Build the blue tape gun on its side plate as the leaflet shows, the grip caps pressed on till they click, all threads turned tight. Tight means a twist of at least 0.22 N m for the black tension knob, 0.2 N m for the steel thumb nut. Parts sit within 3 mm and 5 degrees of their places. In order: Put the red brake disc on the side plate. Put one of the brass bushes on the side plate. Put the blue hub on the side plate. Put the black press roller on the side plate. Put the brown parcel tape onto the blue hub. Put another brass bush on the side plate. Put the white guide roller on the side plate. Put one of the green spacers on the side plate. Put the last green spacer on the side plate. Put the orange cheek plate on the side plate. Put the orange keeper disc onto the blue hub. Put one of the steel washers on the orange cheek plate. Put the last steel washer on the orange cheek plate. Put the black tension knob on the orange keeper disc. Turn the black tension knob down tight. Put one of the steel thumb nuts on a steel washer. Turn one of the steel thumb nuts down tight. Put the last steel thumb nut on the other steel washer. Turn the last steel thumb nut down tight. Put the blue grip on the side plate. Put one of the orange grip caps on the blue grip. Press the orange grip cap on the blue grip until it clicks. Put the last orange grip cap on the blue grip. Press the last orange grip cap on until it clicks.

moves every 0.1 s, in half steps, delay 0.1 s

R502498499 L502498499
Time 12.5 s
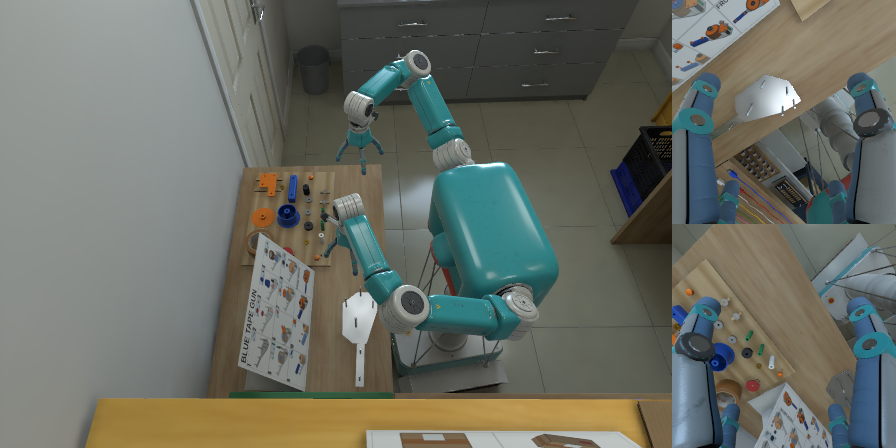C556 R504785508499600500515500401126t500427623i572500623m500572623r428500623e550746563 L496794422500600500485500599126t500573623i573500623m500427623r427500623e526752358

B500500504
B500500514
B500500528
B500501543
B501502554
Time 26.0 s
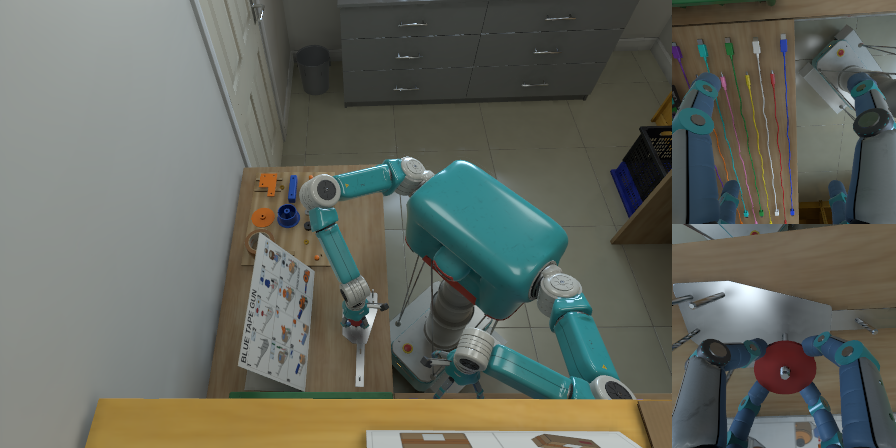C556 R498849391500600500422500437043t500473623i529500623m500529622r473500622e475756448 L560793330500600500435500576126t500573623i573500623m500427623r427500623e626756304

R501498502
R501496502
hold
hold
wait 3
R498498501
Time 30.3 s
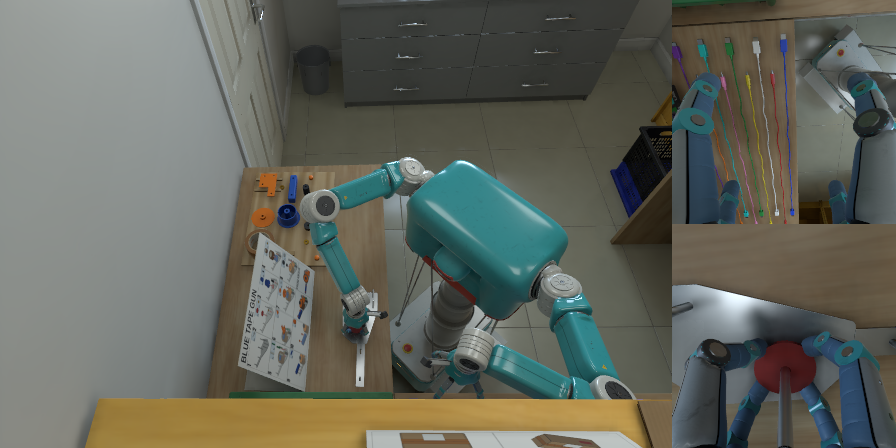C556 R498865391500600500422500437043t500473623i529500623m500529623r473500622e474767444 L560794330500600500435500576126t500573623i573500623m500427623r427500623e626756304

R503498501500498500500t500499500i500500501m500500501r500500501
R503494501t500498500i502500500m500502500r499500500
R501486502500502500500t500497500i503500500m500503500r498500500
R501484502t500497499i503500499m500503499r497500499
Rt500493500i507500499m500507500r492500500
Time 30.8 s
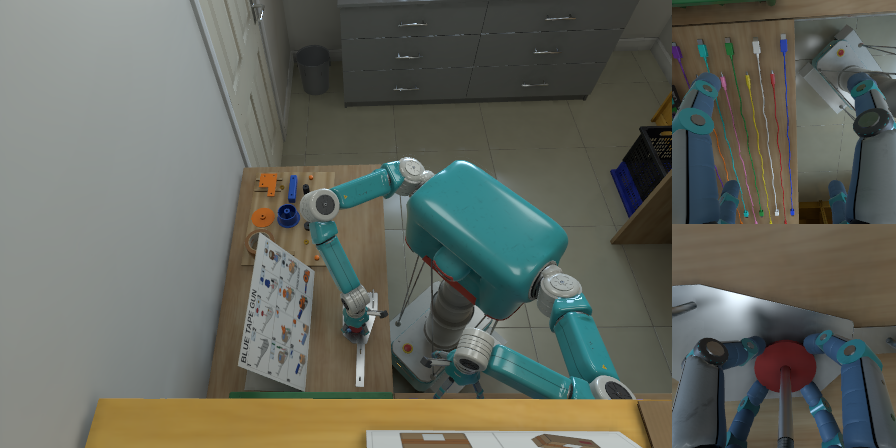C556 R498863391500600500422500438048t500470623i532500624m500531623r471500623e474766444 L560794330500600500435500576126t500573623i573500623m500427623r427500623e626756304

Rm500505500
Ri504500500
Rt500501500i499500500m500499500r501500500
R501482502t500510500i489500500m500490500r510500500e504484500
R500460500t500512500i488500500m500488500r512500500
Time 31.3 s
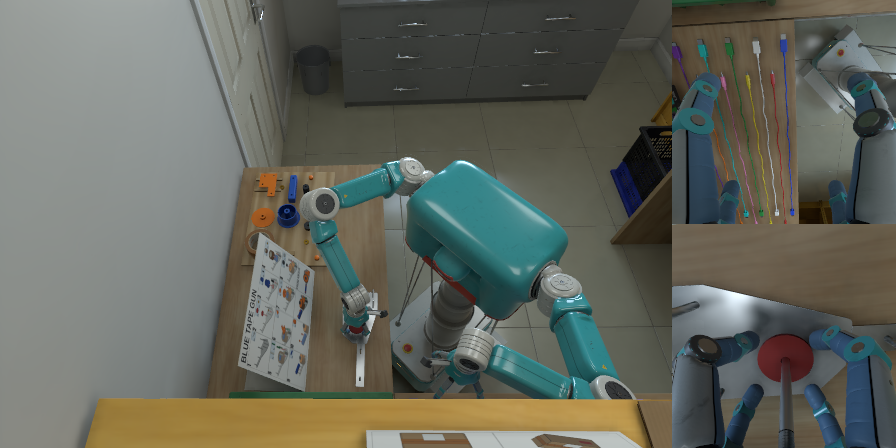C556 R498863392500600500422500438058t500464623i536500623m500536623r465500623e474765444 L560794330500600500435500576126t500573623i573500623m500427623r427500623e626756304

R500436500t500511500i488500500m500488500r511500500
R503418501t500503499i495500499m500495499r505500499
R500404504t500508497i488500496m500488496r512500496
R497394508t500502499i496500499m500496499r503500499e507442539
R484406531500502500500t500507498i490500497m500491497r509500497
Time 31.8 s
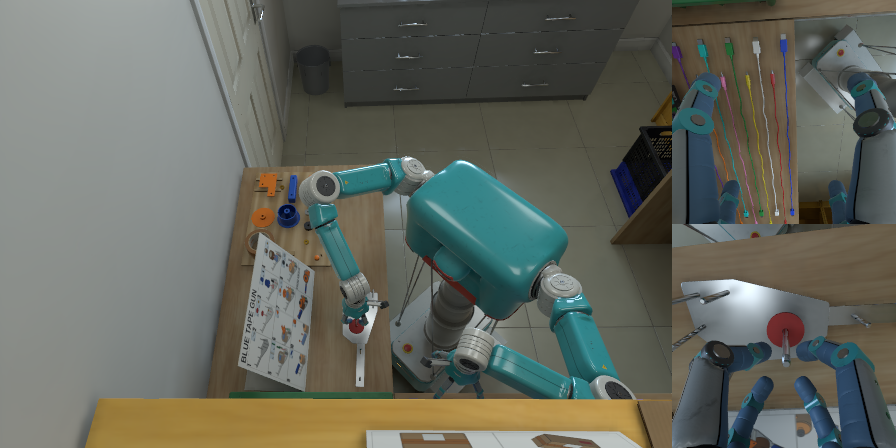C556 R497842392500600500422500438029t500478621i521500621m500520621r480500621e475755450 L560794330500600500435500576126t500573623i573500623m500427623r427500623e626756304

R468436564t500496502i504500502m500504502r496500502
R454466589500502500500t500502500i496500499m500496499r504500499
R448486599502502499500t500497502i505500502m500505502r495500502e482492604
R448494599502504499500e488498606
R450498598e494506609
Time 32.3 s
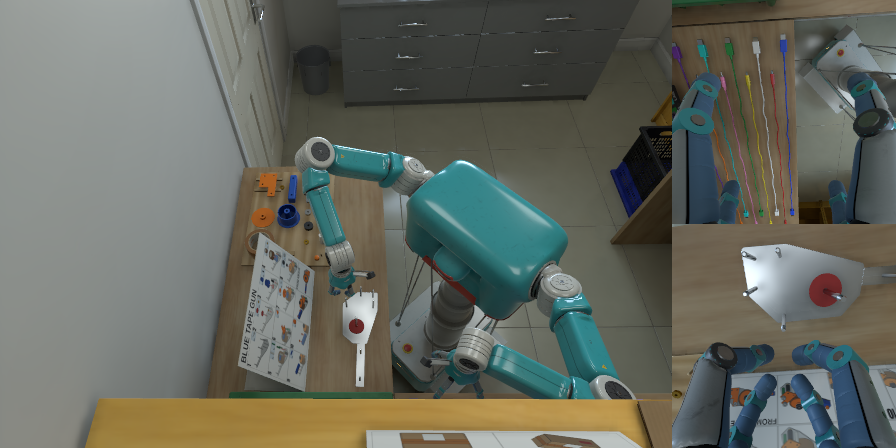C556 R487830412500600500421500439027t500479622i519500622m500519622r481500622e472746473 L560793330500600500435500576126t500573623i573500623m500427623r427500623e626756304

R449500601500502500500r498500501e500512613
R448498599500502500500
R448496599
R449498601501504502500
R448498599
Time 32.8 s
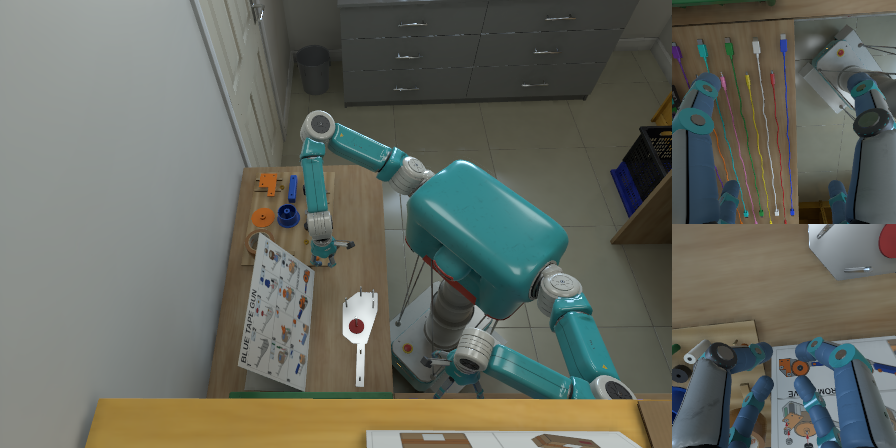C556 R472831439500600500419500441031t500478623i522500623m500522623r477500623e473750503 L560793330500600500435500576126t500573623i573500623m500427623r427500623e626756304

R448498599502502499500
R447496598502502499500
R448498599500502500500
R453516590500502500500
R459542578501504502500
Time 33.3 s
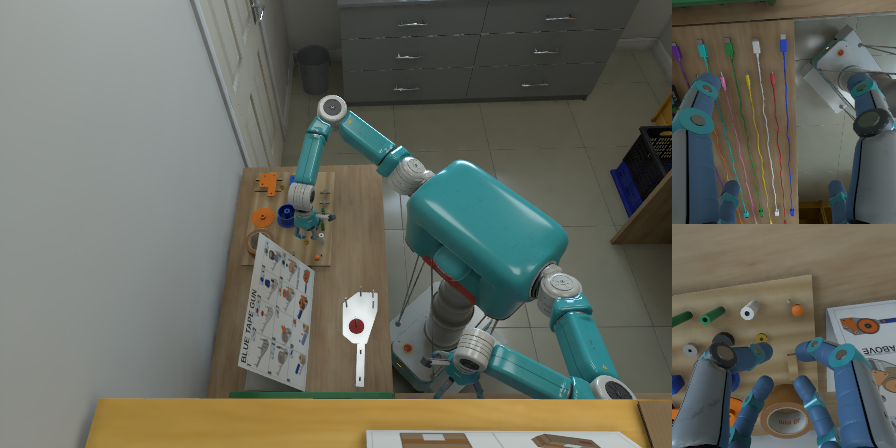C556 R458831466500600500418500443031t500478623i522500623m500522623r477500623e483758529 L560793330500600500435500576126t500573623i573500623m500427623r427500623e626756304

R473568552
R489586522
R498586505500500500500
R503576501
R503560501
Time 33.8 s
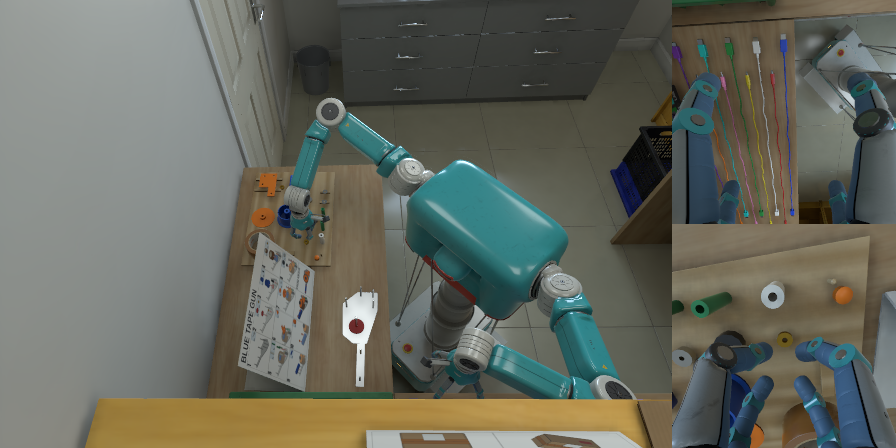C556 R453851475500600500417500444031t500478623i522500623m500522623r477500623e483762531 L560794330500600500435500576126t500573623i573500623m500427623r427500623e626756304

R502546499
R500528500
hold
hold
hold
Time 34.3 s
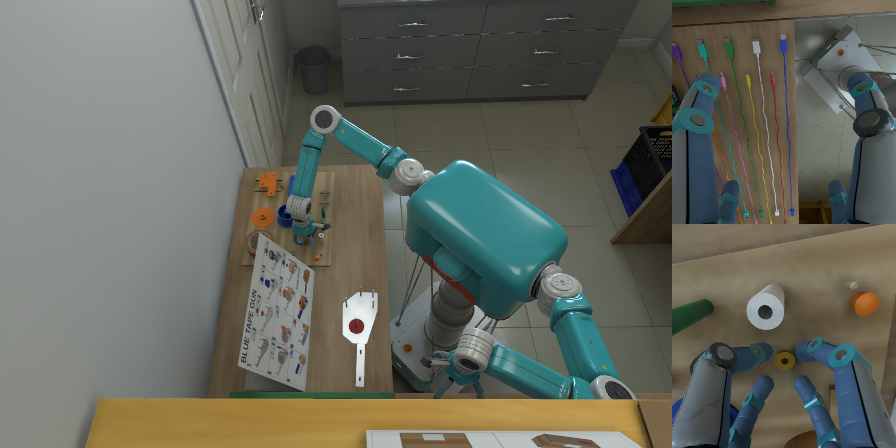C556 R453861475500600500417500444031t500478623i522500623m500522623r477500623e479764527 L560793330500600500435500576126t500573623i573500623m500427623r427500623e626756304

hold
hold
R502496499
hold
hold
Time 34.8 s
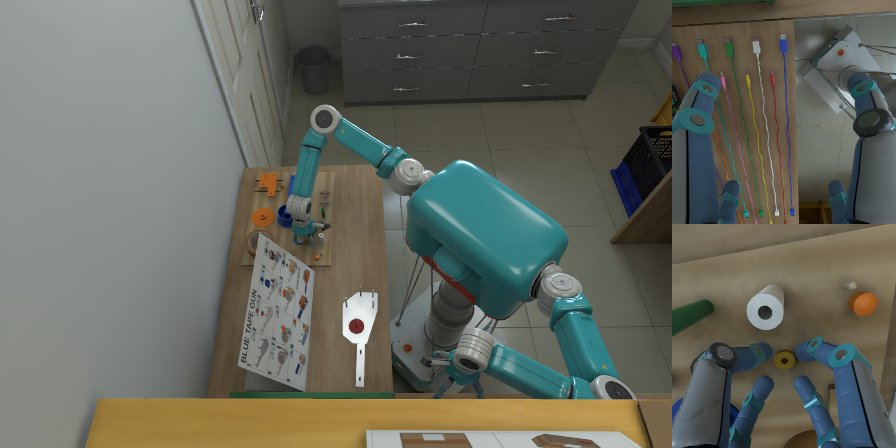C556 R453860474500600500417500444031t500478623i522500623m500522623r477500623e479764527 L560793330500600500435500576126t500573623i573500623m500427623r427500623e626756304

R500500500
R498506501
R496512502
R496514502
R501512502
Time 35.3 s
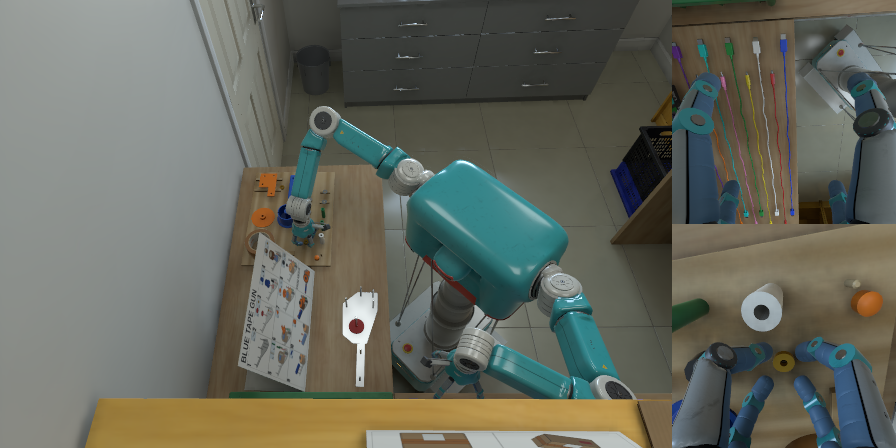C556 R452862474500600500417500444031t500478623i522500623m500522623r477500623e478764526 L560793330500600500435500576126t500573623i573500623m500427623r427500623e626756304

R501506502
hold
hold
hold
Rt500505500i496500500m500496500r504500500
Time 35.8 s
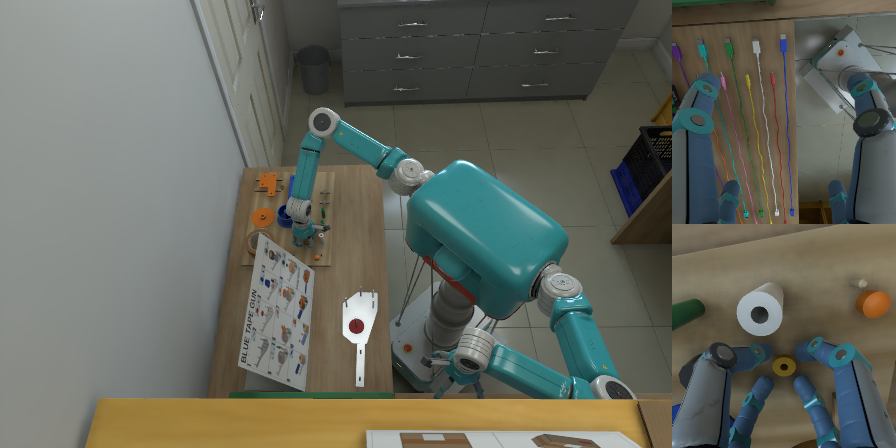C556 R452864474500600500417500444031t500478623i522500623m500522623r478500623e478765525 L560793330500600500435500576126t500573623i573500623m500427623r427500623e626756304

hold
Rt500505500i496500500r505500500
Rt500505500i495500500m500496500r505500500
Rt500505500m500496500r505500500
Rt500505500i495500500m500496500r505500500
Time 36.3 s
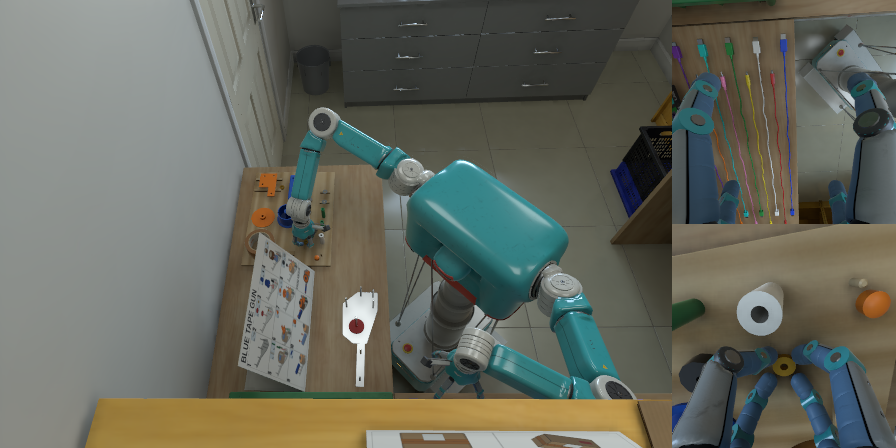C556 R452864474500600500417500444020t500484623i517500623m500518623r483500623e478765525 L560793330500600500435500576126t500573623i573500623m500427623r427500623e626756304

Rt500505500i495500500m500496500r505500500
Rt500505500i495500500m500498500r505500500
Rt500502499i498500499r502500499
Rt500506496i491500495m500491495r509500495
R503490501
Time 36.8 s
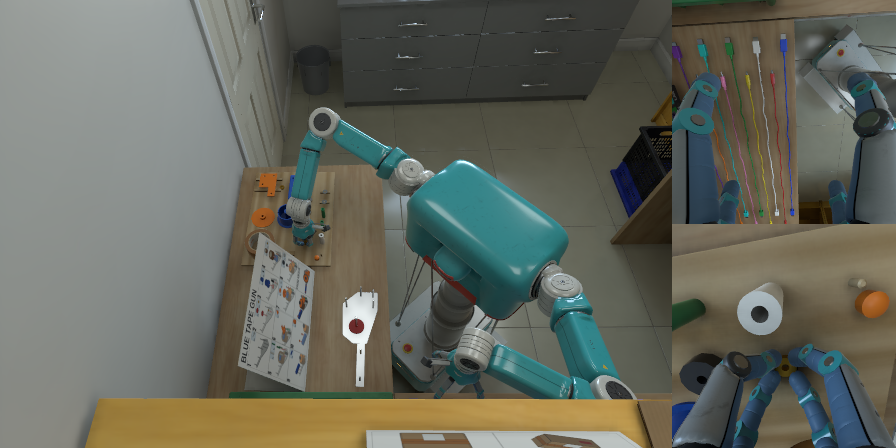C556 R452864474500600500417500444015t500488624i514500624m500516623r486500624e478765525 L560793330500600500435500576126t500573623i573500623m500427623r427500623e626756304

R503468501i492500496r508500496
R508444494m500495498
R518426482500502500500t500502499i493500496m500495498r507500496
R535430468t500502499i492500496m500496498r508500496
R529458473t500503499i492500496m500495498r508500496
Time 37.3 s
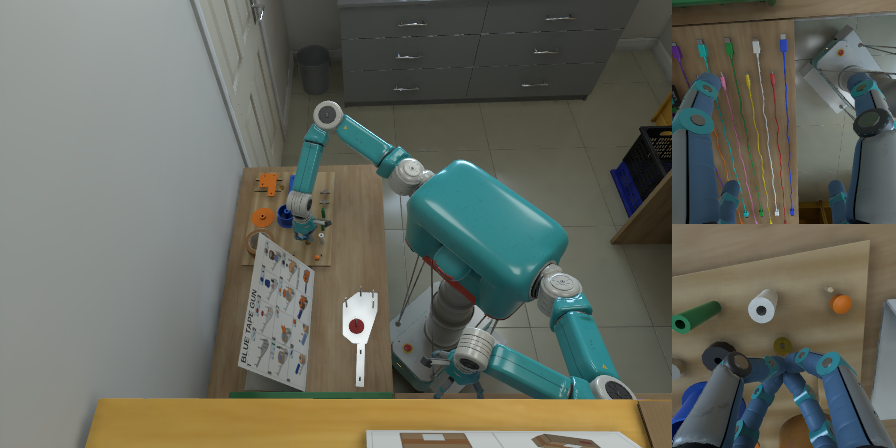C556 R455851472500600500416500445001t500493620i509500620m500507619r492500621e481763529 L560793330500600500435500576126t500573623i573500623m500427623r427500623e626756304

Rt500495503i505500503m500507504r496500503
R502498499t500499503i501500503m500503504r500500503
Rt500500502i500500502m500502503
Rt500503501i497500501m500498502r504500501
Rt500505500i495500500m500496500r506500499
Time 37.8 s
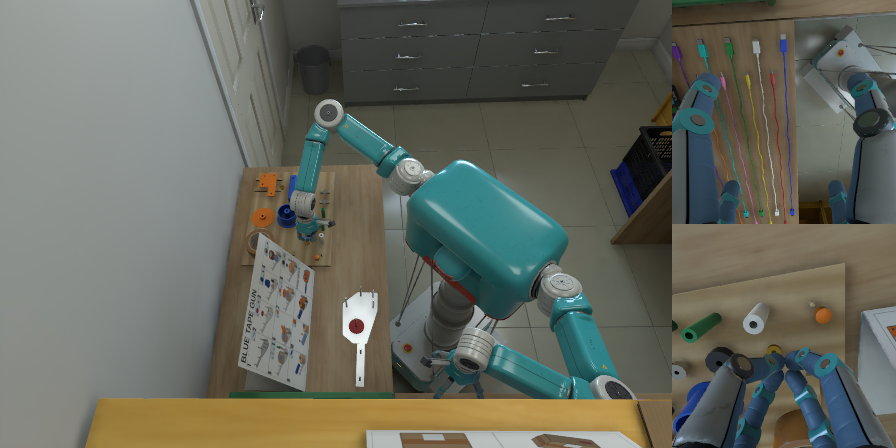C556 R458848469500600500416500445005t500492623i510500623m500511623r491500624e482762529 L560793330500600500435500576126t500573623i573500623m500427623r427500623e626756304

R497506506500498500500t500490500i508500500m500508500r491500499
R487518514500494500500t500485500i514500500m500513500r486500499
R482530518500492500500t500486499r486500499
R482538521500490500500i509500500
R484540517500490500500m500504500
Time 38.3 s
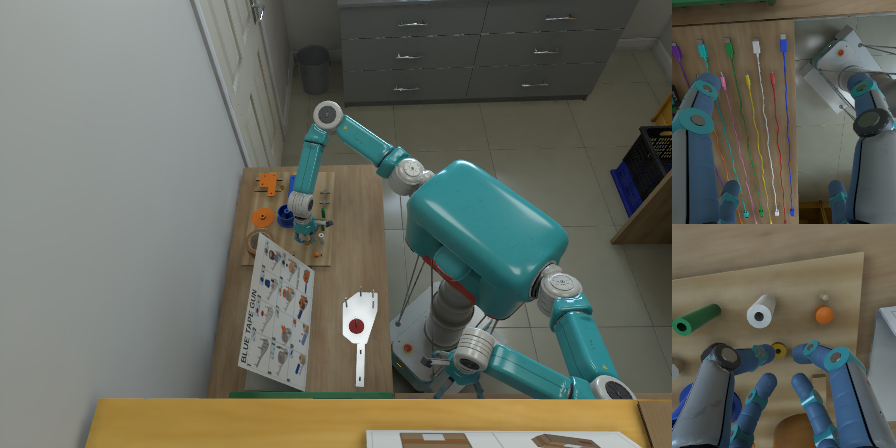C556 R455853472500600500419500441027t500479623i520500623m500520623r480500623e481763529 L560793330500600500435500576126t500573623i573500623m500427623r427500623e626756304

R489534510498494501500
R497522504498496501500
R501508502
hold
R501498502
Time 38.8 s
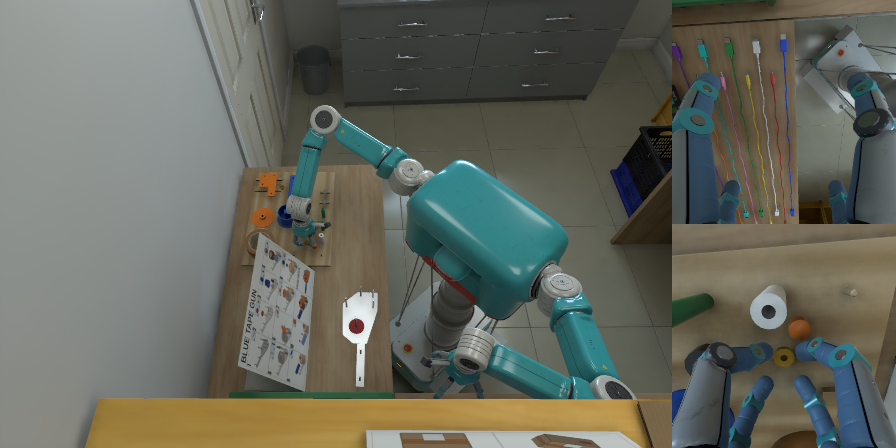C556 R453860474500600500422500437031t500478623i523500623m500523623r477500623e479764527 L560793330500600500435500576126t500573623i573500623m500427623r427500623e626756304

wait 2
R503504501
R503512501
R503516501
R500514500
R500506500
